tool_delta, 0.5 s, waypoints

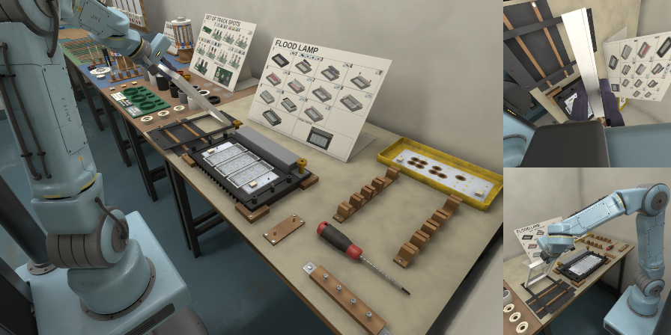R -259 278 828, 50 77 39, 61 -64 48, 17. Base. Camera 499, -2 61 79, 100 3 0

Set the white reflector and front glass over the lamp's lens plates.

R493526469499497504483 B500500500
